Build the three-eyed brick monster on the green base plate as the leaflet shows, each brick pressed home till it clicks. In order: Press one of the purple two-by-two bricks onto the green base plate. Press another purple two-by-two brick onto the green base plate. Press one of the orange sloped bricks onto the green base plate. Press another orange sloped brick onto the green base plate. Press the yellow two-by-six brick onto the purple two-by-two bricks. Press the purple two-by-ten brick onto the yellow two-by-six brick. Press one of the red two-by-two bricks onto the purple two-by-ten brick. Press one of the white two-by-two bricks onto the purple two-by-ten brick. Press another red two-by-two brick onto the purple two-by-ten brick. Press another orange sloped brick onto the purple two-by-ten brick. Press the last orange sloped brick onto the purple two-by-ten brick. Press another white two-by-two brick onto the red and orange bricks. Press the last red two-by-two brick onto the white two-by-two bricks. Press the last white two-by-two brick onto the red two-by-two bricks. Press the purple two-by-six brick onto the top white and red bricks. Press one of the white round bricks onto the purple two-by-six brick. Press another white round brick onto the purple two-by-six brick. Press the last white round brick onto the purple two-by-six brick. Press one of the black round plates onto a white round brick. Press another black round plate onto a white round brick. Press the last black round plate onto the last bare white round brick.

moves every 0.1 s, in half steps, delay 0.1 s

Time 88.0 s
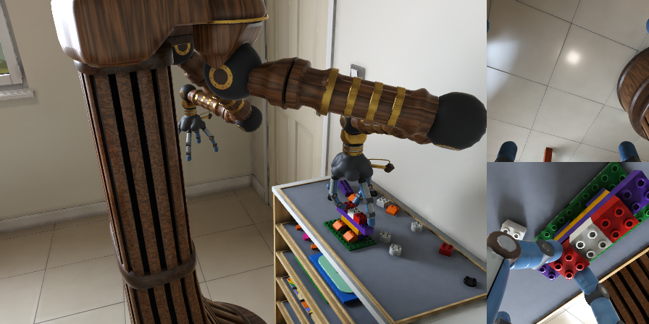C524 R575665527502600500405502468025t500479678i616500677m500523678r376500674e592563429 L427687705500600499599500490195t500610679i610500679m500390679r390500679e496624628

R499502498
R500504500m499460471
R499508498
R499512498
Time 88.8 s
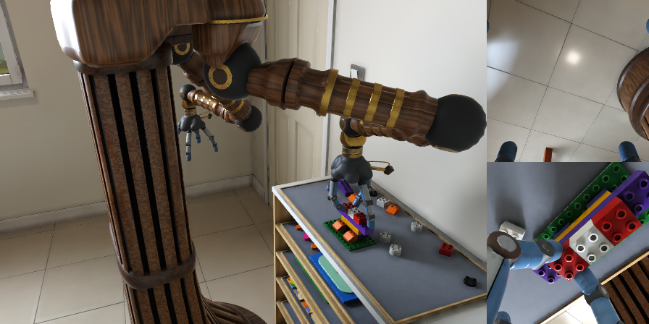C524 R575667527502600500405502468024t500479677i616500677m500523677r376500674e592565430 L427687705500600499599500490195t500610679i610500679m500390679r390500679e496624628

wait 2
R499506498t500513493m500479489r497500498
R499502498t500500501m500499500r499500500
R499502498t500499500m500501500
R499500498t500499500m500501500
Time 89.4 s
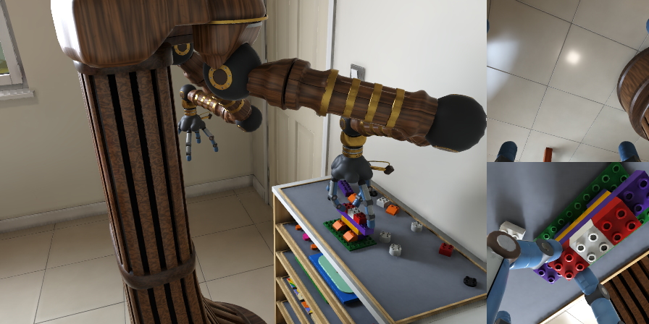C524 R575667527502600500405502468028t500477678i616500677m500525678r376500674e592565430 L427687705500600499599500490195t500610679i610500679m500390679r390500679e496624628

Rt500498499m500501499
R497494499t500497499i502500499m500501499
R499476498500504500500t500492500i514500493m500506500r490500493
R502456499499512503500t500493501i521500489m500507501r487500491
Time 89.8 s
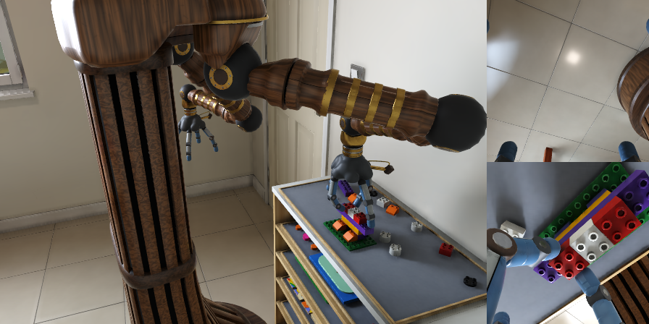C524 R575665527502600500405502469034t500473677i619500675m500527678r374500673e592564429 L427687705500600499599500490195t500610679i610500679m500390679r390500679e496624628

R508456503500534504500i520500488m500505501r488500491
R512468508500554504500i515500489r488500491e500502500
R515484509500562504500i506500495m500501500r490500492
R518496510501562506500
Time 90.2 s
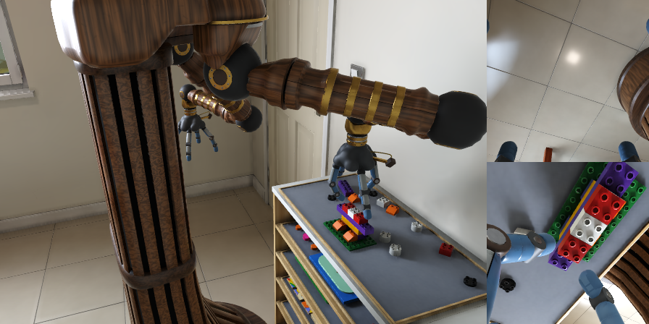C524 R577658528499600500400499498044t500468678i636500666m500532679r360500663e592562428 L427687705500600499599500490195t500610679i610500679m500390679r390500679e496624628

R519504509501562506500
R519508509502562505500i505500496r498500498
R521510508502562504500i505500496
R522512510502560504500i505500496e489532496
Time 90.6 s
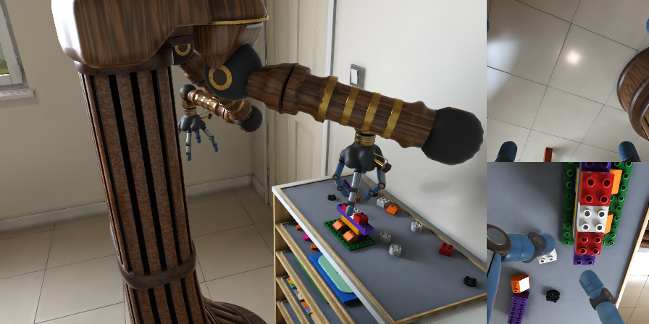C524 R582659531495600502414494550045t500468679i641500662m500532679r355500659e589572427 L427687705500600499599500490195t500610679i610500679m500390679r390500679e496625628

R525514511503560503500i505500495r498500498e488534497
R527514512505562502500i504500496e487534495
R529514511505562502500e485538496
R532512512504562500500i505500496e484540498
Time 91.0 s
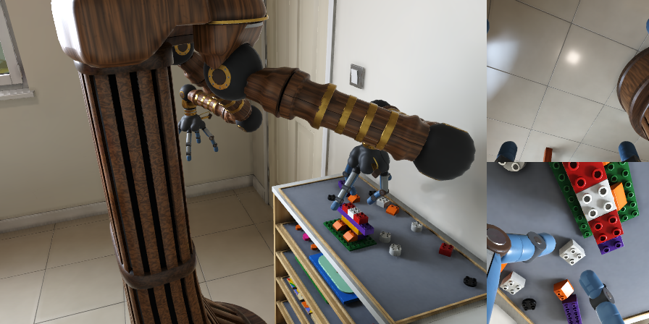C524 R588663534494600508447490584045t500468679i642500661m500532679r356500659e586579425 L427687705500600499599500490195t500610679i610500679m500390679r390500679e496624628

R533512514504562500500e486538502
R535512515506562499500e486538504
R540514517506562499500i501500499e485540507
R542516516506562499500e485540511
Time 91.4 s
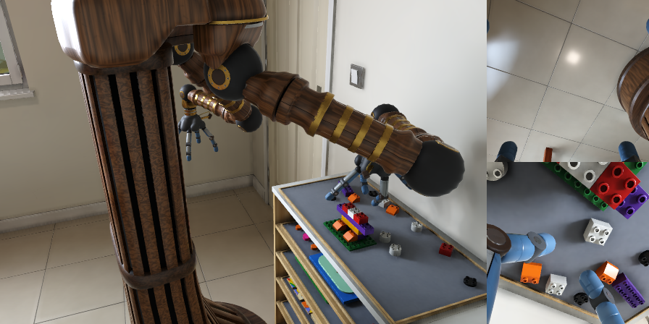C524 R596665538498599513487487598045t500468679i646500657m500532679r356500659e584586425 L427687705500600499599500490195t500610679i610500679m500390679r390500679e496624628

R543520518505560498500e487540515
R546522519505560498500e487540521
R547522521504562498500e489538529
R547522521501562497500e495534537
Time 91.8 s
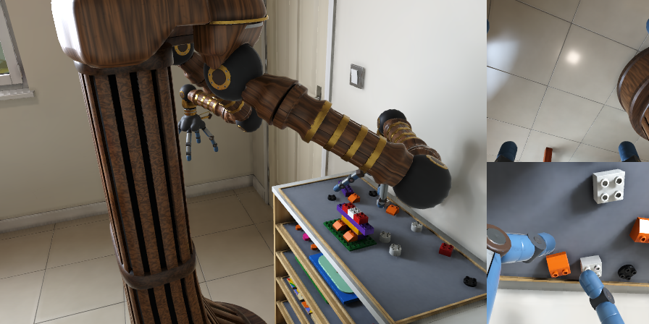C524 R608670543506599515539484590045t500468679i646500658m500532679r356500659e580596430 L427687705500600499599500490195t500610679i610500679m500390679r390500679e496624628

R544522520501558497500e497532541
R541520519501552497500e498526540
R533520514501540497500
R519518509501526497500
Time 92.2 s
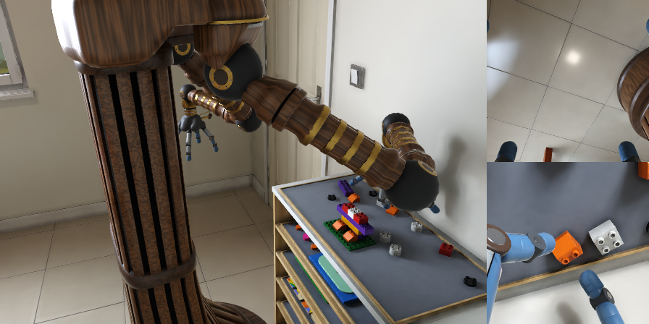C524 R616675547511599512569484570045t500468679i646500658m500532679r356500659e580601437 L427687705500600499599500490195t500610679i610500679m500390679r390500679e496624628

R508510503
R502502499501502497500
R499498498
hold
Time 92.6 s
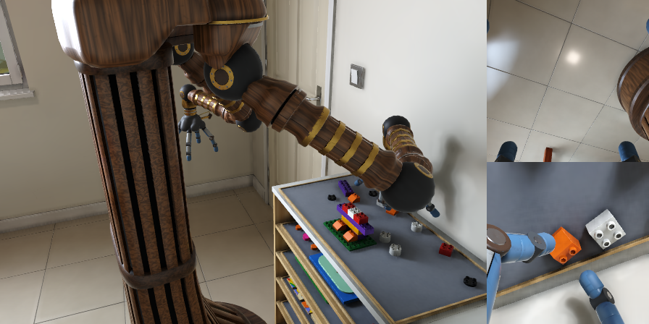C524 R618677548513598511575483564045t500468679i646500658m500532679r356500659e579603439 L427687705500600499599500490195t500610679i610500679m500390679r390500679e496624628

hold
hold
R498518495t500504500m500495500r498500498
R495534494m500490500
R496528495t500504500m500496500
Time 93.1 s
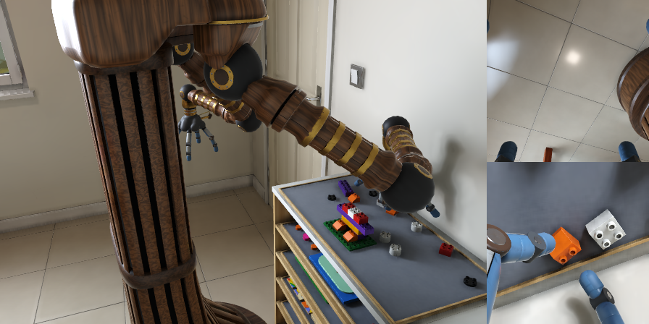C524 R618680547513598511574483564041t500470679i646500658m500530679r356500660e578605439 L427687705500600499599500490195t500610679i610500679m500390679r390500679e496624628

Rt500504500m500495500
Rt500504500m500497500
Rt500502500m500499500
Rt500507497i498500502m500489495r499500499
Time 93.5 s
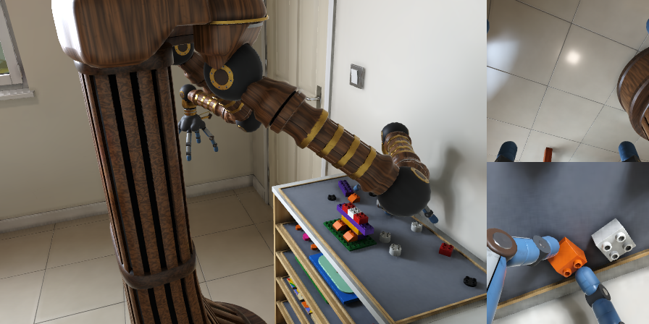C524 R618682547513598511574483564030t500475679i646500658m500524679r357500660e577606439 L427687705500600499599500490195t500610679i610500679m500390679r390500679e496624628

R498496496t500502500i500500499m500499500r497500497
R497496493500498500500t500504498i499500501m500493497r498500498
R497496488500496500500t500509495i496500503m500486492r501500500
R495496480500494500500t500514492i494500505m500478487r505500504
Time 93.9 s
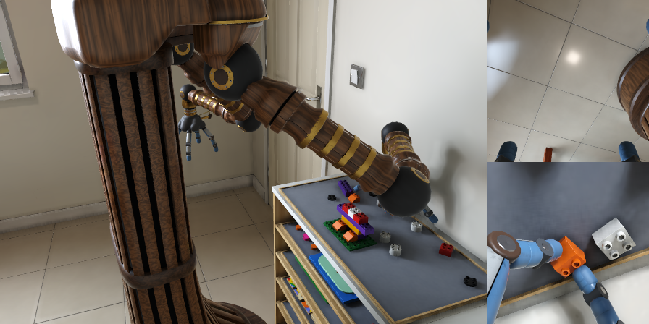C524 R618682546513598511574483565022t500479677i643500660m500520677r358500661e577606438 L427687705500600499599500490195t500610679i610500679m500390679r390500679e496624628

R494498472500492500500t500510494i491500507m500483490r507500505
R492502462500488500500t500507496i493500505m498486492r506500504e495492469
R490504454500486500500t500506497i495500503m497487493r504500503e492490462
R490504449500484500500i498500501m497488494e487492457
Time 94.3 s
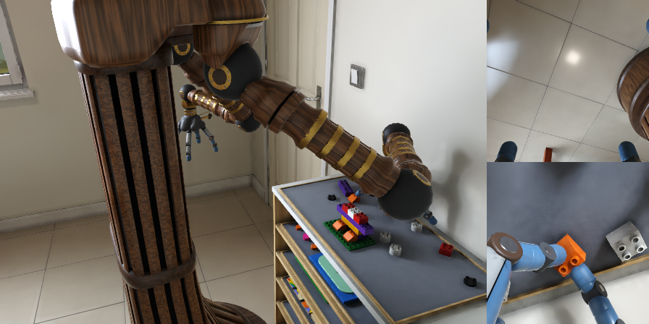C524 R617681541513598512570482570012t500484674i632500669m502515674r370500670e576605433 L427687705500600499599500490195t500610679i610500679m500390679r390500679e496624628

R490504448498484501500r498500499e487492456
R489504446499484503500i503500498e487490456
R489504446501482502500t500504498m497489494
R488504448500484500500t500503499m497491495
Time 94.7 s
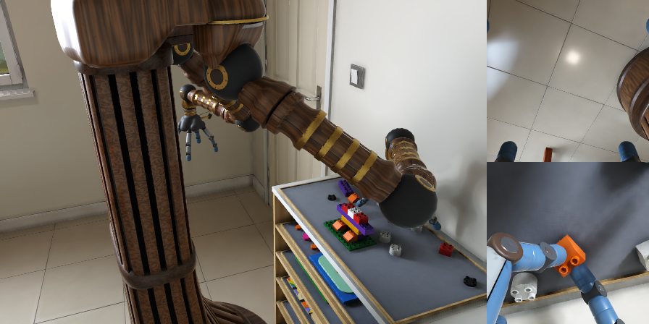C524 R614681530511598514559482579011t500485674i625500674m501516675r370500671e572602420 L427687705500600499599500490195t500610679i610500679m500390679r390500679e496624628

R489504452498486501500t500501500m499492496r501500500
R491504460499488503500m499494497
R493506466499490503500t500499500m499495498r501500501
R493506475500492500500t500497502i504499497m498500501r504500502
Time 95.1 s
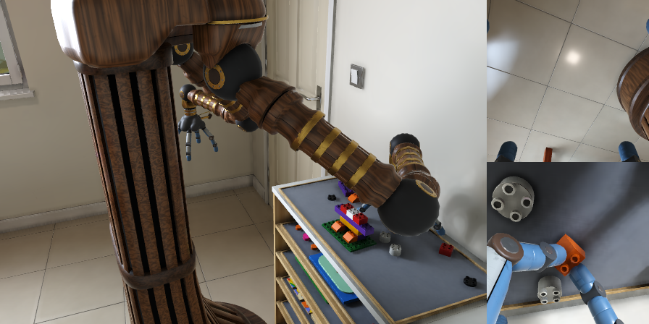C524 R613681522510598515552482584012t500484675i626501673m500516675r372500671e569600414 L427687705500600499599500490195t500610679i610500679m500390679r390500679e496624628

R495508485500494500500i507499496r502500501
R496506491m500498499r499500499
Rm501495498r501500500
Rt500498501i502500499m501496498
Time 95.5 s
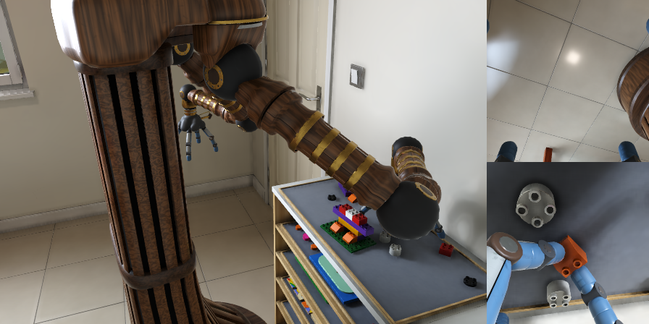C524 R612682518509598516548482586019t500481676i629500671m499520678r374500672e568600411 L427687705500600499599500490195t500610679i610500679m500390679r390500679e496624628

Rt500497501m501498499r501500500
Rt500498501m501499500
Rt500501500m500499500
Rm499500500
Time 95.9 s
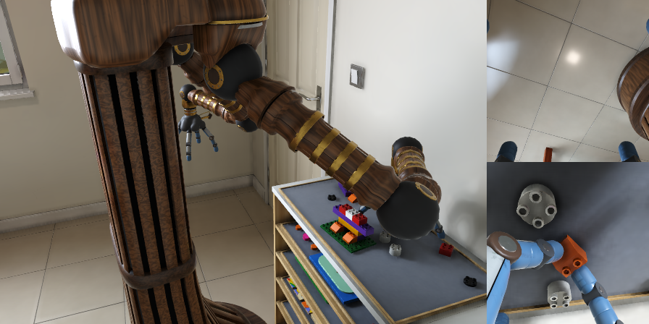C524 R612682518509598515548482586021t500479677i632500669m500520678r375500672e568600411 L427687705500600499599500490195t500610679i610500679m500390679r390500679e496624628

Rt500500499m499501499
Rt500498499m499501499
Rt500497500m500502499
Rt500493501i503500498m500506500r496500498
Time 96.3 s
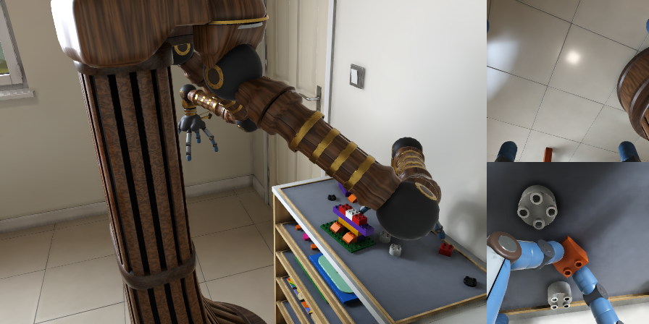C524 R612682518508598515548483586023t500480676i631500670m499522678r374500672e568600411 L427687705500600499599500490195t500610679i610500679m500390679r390500679e496624628

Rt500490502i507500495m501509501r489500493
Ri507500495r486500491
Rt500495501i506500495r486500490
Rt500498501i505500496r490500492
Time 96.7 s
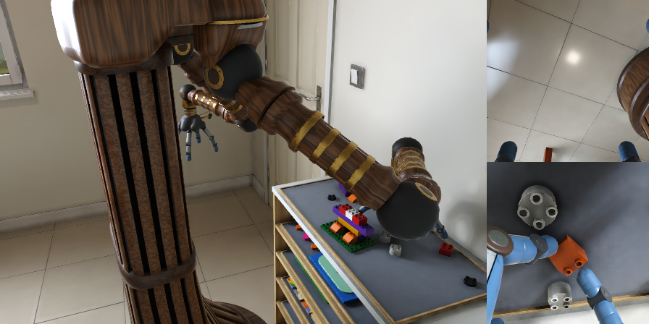C524 R612682518508598515548483586041t500470678i637500665m500530678r362500664e568600411 L427687705500600499599500490195t500610679i610500679m500390679r390500679e496624628

Ri507500494m500501500
R499498498t500499500i507500494r497500497
R499496498r497500497
R499492498i503500497r496500496
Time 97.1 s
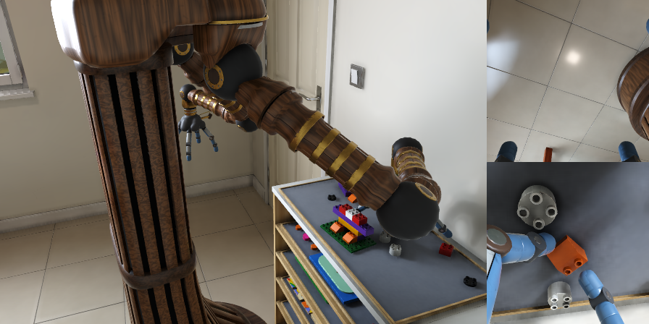C524 R612682518508598515548483586044t500468679i644500660m500532678r357500660e568600411 L427687705500600499599500490195t500610679i610500679m500390679r390500679e496624628

R497476499
R497454499
R497432497498496501500i503500497e522462495
R492418497498488501500i504500496e528450494
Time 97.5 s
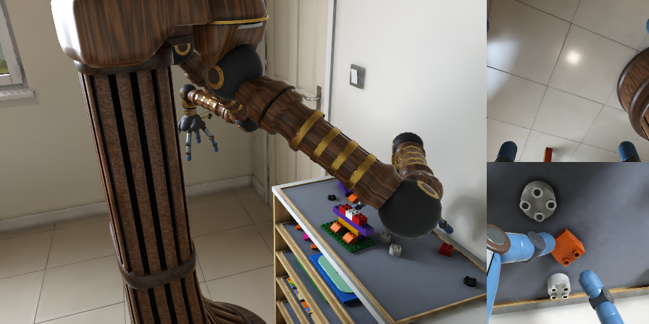C524 R612675518508598515548482586044t500468679i643500661m500532678r357500660e570595409 L427687705500600499599500490195t500610679i610500679m500390679r390500679e496624628

R485420496496472502500
R478436495495456502500
R477464493495446502500i505500496r495500496
R477490493493440503500
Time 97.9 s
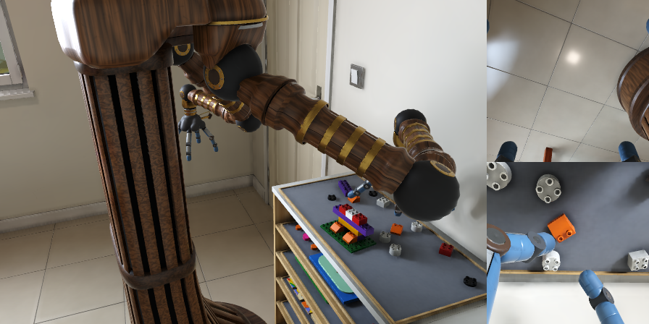C524 R609661517505599514530485594044t500468679i643500660m500532678r357500660e574586408 L427687705500600499599500490195t500610679i610500679m500390679r390500679e496625628

R481502493492438501500i503500497r497500497e524464514
R489506496491438500500e526464519
R497508499493438499500e527470525
R503514503493438499500e528472529
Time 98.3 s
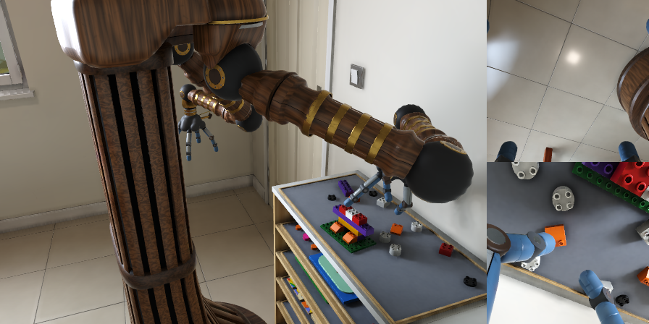C524 R605661516499600508477492597044t500468679i646500657m500532678r354500657e580577410 L427687705500600499599500490195t500610679i610500679m500390679r390500679e496624628

R513522505492438497500
R520532506494440496500
R523546507496444495500
R522554505496448495500
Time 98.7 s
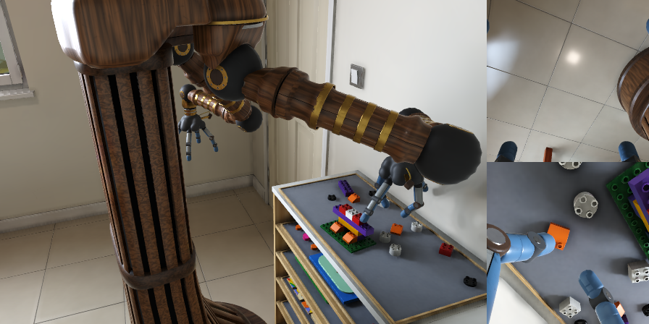C524 R608665517498600503439497579044t500468679i646500657m500532678r354500657e584573416 L427687705500600499599500490195t500610679i610500679m500390679r390500679e496625628

R515548504497464497500
R507536501498482496500
R503518501e502504510
R499504498
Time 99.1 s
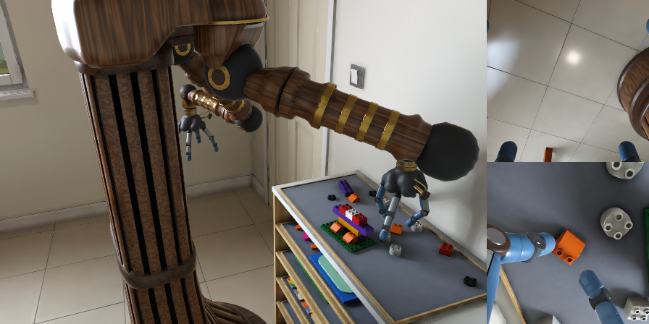C524 R612676518500600500419500559044t500468679i646500657m500532678r354500657e586576421 L427687705500600499599500490195t500610679i610500679m500390679r390500679e496625628

hold
hold
R497520499500492500500t500502500m500498500
R496538500500484500500t500508500m500492500
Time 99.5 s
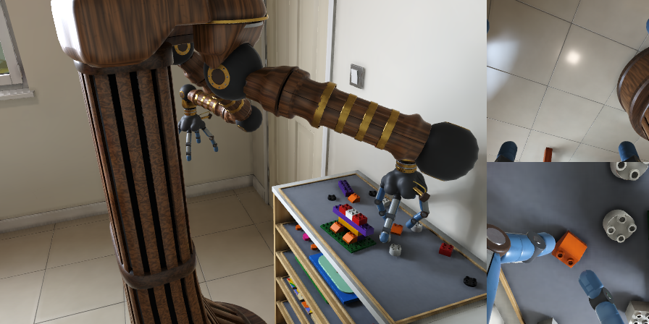C524 R612677518500600500419500559044t500468679i646500657m500532678r354500657e586575422 L427687705500600499599500490195t500610679i610500679m500390679r390500679e496624628

R496530500t500507500m500495500r501500501
Rt500507497i497500503m500489496r503500503
Rt500501500i500500501m500499500r500500501
Rt500503501m500497501
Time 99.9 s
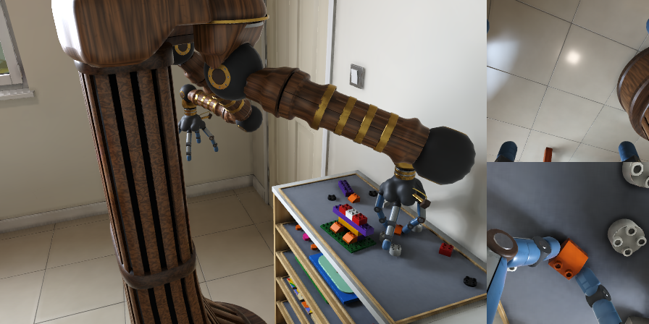C524 R612683518500600500415500553031t500475678i646500657m500525678r354500658e586578423 L427687705500600499599500490195t500610679i610500679m500390679r390500679e496624628

Rt500508497i499500501m500490495r501500501
R499494498t500518490i495500504m500473484r505500504
R499476498t500525483i492500507m500463473r508500507
R494454496500496500500i491500507m500465475r509500507
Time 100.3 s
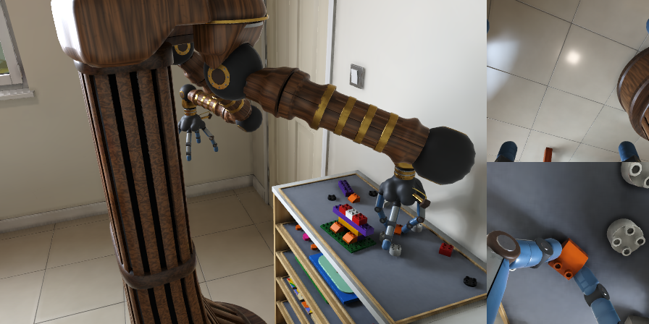C524 R612682518500600500415500553026t500477678i644500660m500523677r356500660e586578423 L427687705500600499599500490195t500610679i610500679m500390679r390500679e496624628

R474438485500476500500t500525484i492500506m500464475r508500506
R452430476500458500500i492500506r508500506e502444471
R438432469500448500500i492500505r508500505e499436463
R432436465499442503500i492500505r508500505
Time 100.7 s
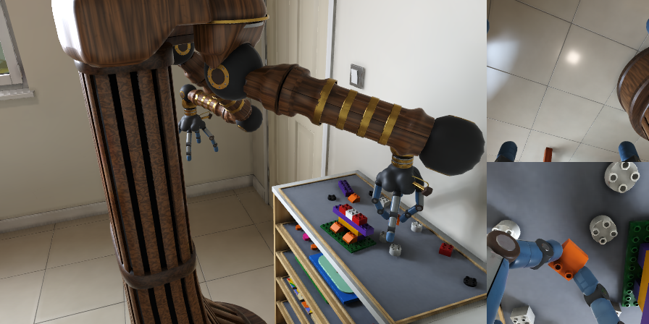C524 R605668514501600500406501533025t500478677i633500668m500522677r367500668e586565415 L427687705500600499599500490195t500610679i610500679m500390679r390500679e496624628

R429446464499440503500
R432458465499440503500i494500503r506500503
R434480466499442503500i494500503r506500503
R441502472499450503500
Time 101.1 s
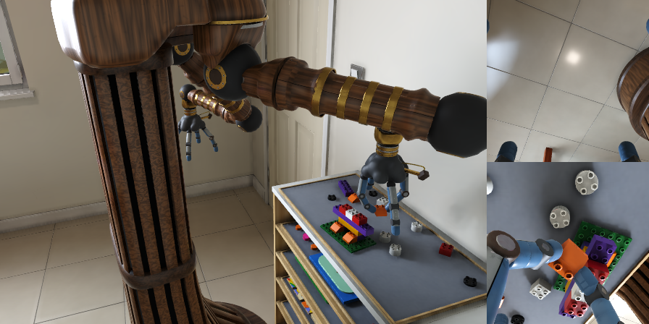C524 R591658508501600500400501494025t500478677i626500672m500522677r374500673e584556408 L427687705500600499599500490195t500610679i610500679m500390679r390500679e496624628

R461520480501468502500i494500503r505500502
R482528490500484500500r505500502
R493520494
R497506499i497500501r503500501
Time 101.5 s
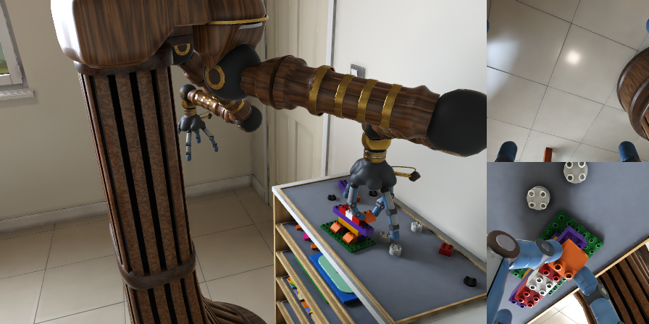C524 R583662503501600500406501467025t500478677i618500676m500522677r382500676e582556405 L427687705500600499599500490195t500610679i610500679m500390679r390500679e496624628

hold
hold
Ri507500495r491500494
Ri509500494r489500494
Ri511500493r488500493
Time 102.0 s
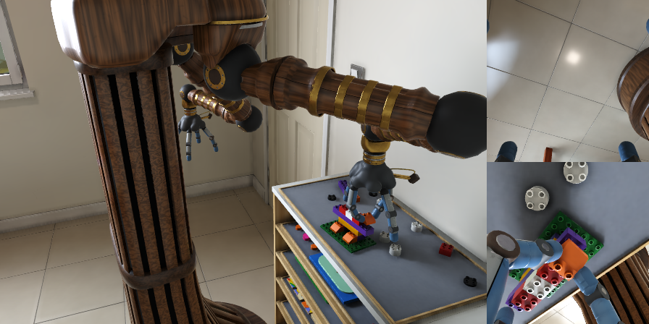C524 R583662503501600500406501467025t500478677i617500676m500522677r383500676e582556405 L427687705500600499599500490195t500610679i610500679m500390679r390500679e496624628

Ri513500492r487500492
Ri513500492r489500492
Ri512500491r490500492
Ri509500493r492500494
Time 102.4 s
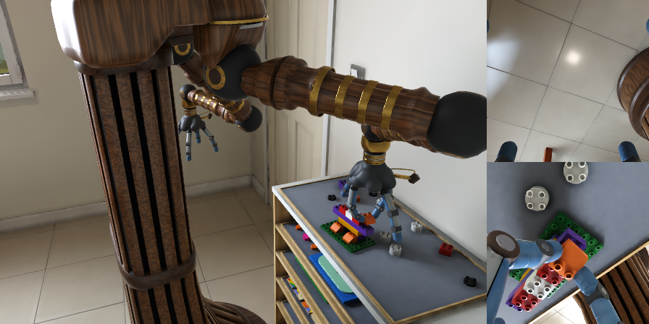C524 R583662503501600500406501467025t500478677i631500667m500522677r368500667e582556405 L427687705500600499599500490195t500610679i610500679m500390679r390500679e496624628

hold
hold
R495506498500488500500
R493514499500476500500
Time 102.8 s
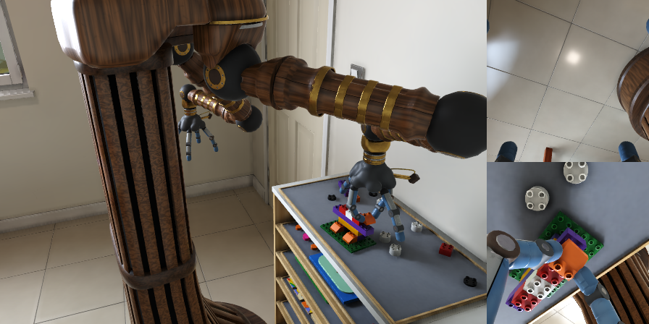C524 R583662503501600500406501467025t500478677i640500661m500522677r360500661e582556405 L427687705500600499599500490195t500610679i610500679m500390679r390500679e496624628

R496516500500482500500
R497512499
R497506499
R497502499
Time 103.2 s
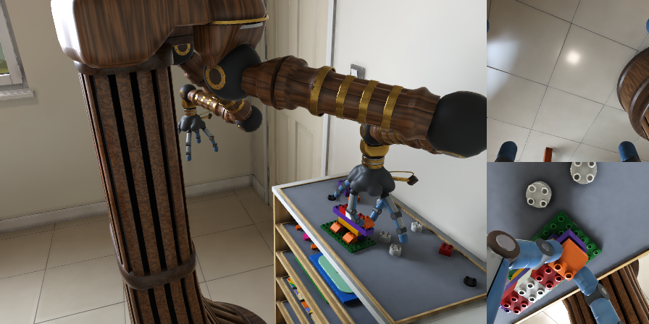C524 R582665503500600500410500456025t500478677i640500660m500522677r360500661e582557407 L427687705500600499599500490195t500610679i610500679m500390679r390500679e496624628

R497502499
hold
R499502498
R499504498
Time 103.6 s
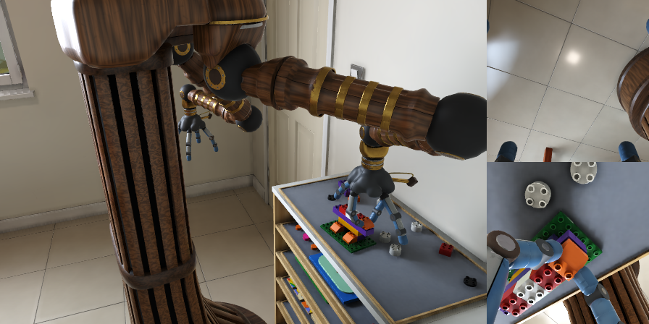C524 R582666503500600500410500457025t500478677i640500660m500522677r360500661e582557407 L427687705500600499599500490195t500610679i610500679m500390679r390500679e496624628

R497508499
R497512499
R497516499
R497516499
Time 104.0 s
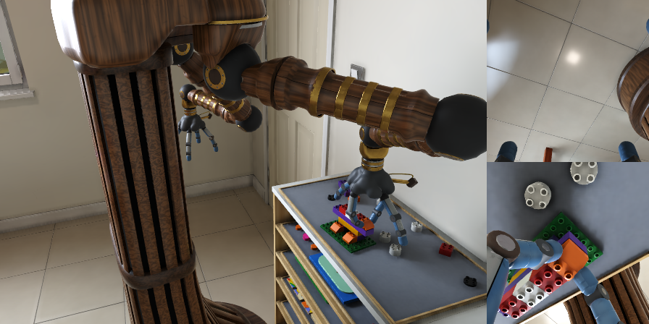C524 R582667503501600500410500457025t500478677i640500660m500522677r360500661e582558407 L427687705500600499599500490195t500610679i610500679m500390679r390500679e496624628

R497514499
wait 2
R497508499t500513493m500480489
R499502498t500499500m500499500
R499500498m500501500
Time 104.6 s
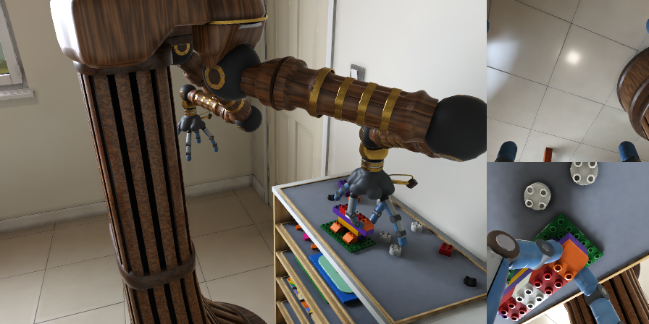C524 R582667503501600500410501457025t500478677i640500660m500523677r360500661e582558407 L427687705500600499599500490195t500610679i610500679m500390679r390500679e496624628

Rt500499500m500501500
R497500499t500498500m500501500
R497494499t500498500m500501500e504492505
R497472499501500497500t500494500i502500499m500505500r498500499
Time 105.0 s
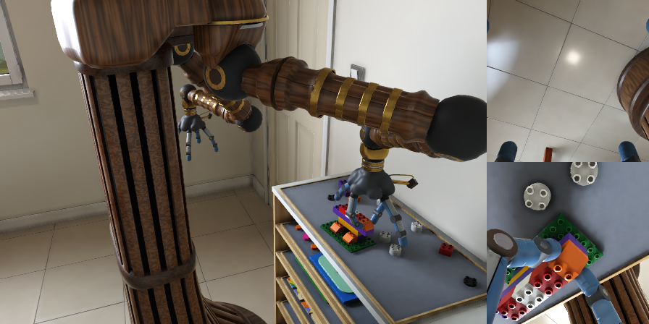C524 R582667503500600500410500457030t500476677i640500660m500525678r360500661e582558407 L427687705500600499599500490195t500610679i610500679m500390679r390500679e496625628

R501450506502502495500t500493501i501500500m500506501
R513452538504508494500i500500501r499500500
R525468574504512494500t500497501i500500501r499500500
R533490593501514493500i501500500r498500499
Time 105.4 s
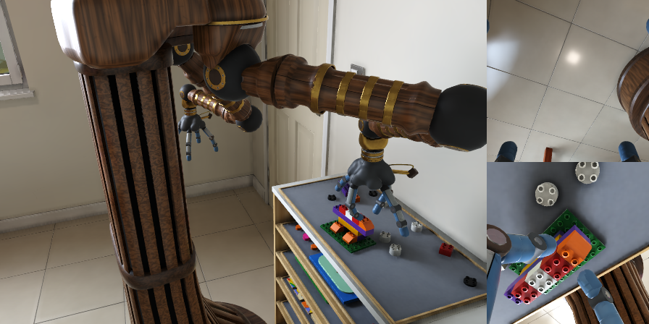C524 R584659509504600502408505460043t500469678i641500660m500531678r358500660e586554412 L427686704500600500599500490195t500610679i610500679m500390679r390500679e496625628

R535508598501516493500i502500499r497500498
R535522596502516495500i503500498
R533526593504516494500i503500498
R532530591503516492500m500501500
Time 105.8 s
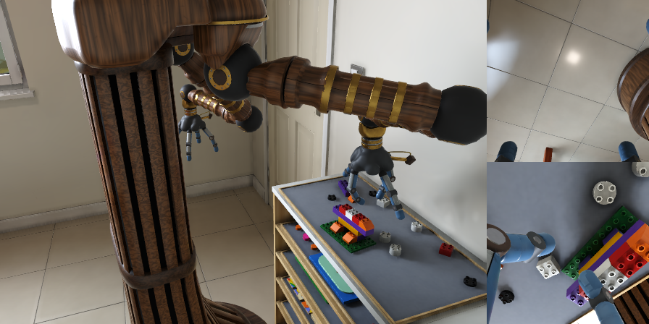C524 R592661531508600502404508472044t500468678i644500659m500531678r355500658e594562432 L427687705500600499599500490195t500610679i610500679m500390679r390500679e496625628

R532530591502516490500i501500499e518532595
R533530593503516492500e514528595
R535530592503514492500
R535532592503514492500
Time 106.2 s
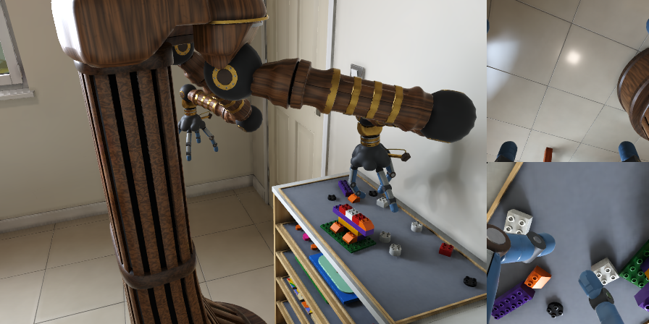C524 R600668552513599501402513484044t500468678i646500658m500532679r354500658e597569454 L427687705500600500599500490195t500610679i610500679m500390679r390500679e496624628

R532530591503516492500
R532528586504516494500
R531526578502514495500
R524524557501508497500
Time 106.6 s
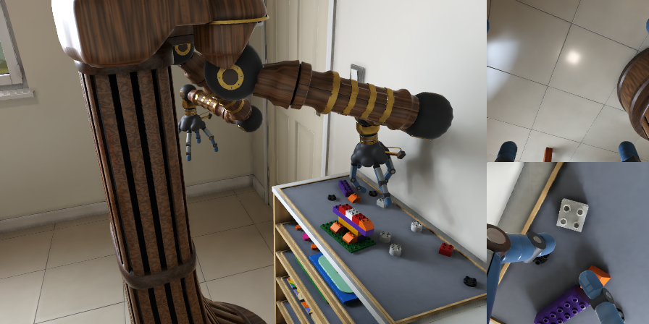C524 R608675572516599500401516496045t500468678i646500657m500532679r354500658e595575474 L427687705500600499599500490195t500610679i610500679m500390679r390500679e496624628

R514522535501506497500
R508512514
R503502501504500498500
hold
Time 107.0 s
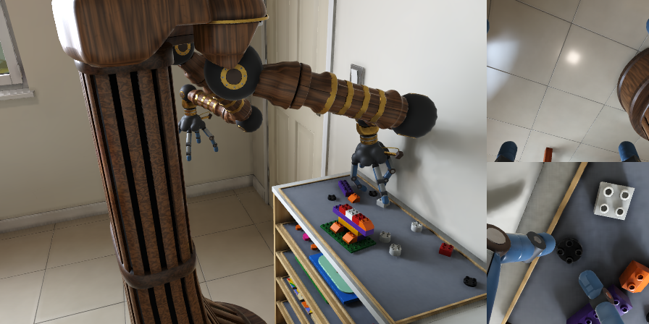C524 R611679579517599499401517500045t500468678i646500657m500532679r354500658e594578480 L427687705500600499599500490195t500610679i610500679m500390679r390500679e496624628

hold
R500514496500498500500t500502500m500498500e499502507
R500526496t500508500m500492500
R499520498500498500500t500511500m500489500
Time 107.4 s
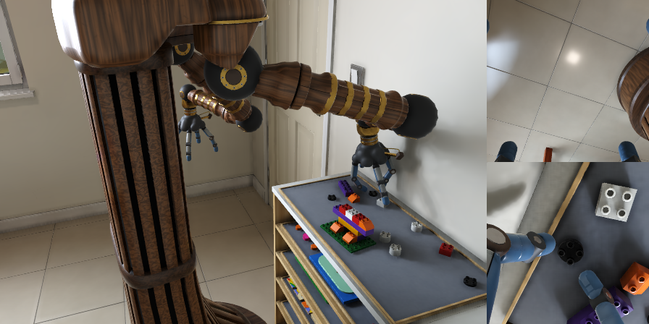C524 R611681579517599500401517499043t500469678i646500657m500531679r354500658e594578480 L427687705500600499599500490195t500610679i610500679m500390679r390500679e496625628

Rt500511500m500488500
R500498496t500511500m500488500
Rt500501500i499500501m500497499
Rt500504498i494500505m500493497r505500505
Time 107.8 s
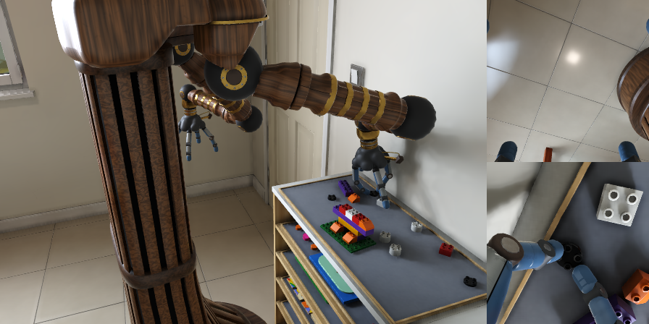C524 R611683579517599500401517498019t500481679i646500657m500520679r354500658e594579480 L427687705500600499599500490195t500610679i610500679m500390679r390500679e496625628

Rt500504500i501500500m500496500r499500500
Rt500503499i500500501m500496499r501500500
Rt500503499i495500504m500496498r502500502
R499498498t500502498r506500505
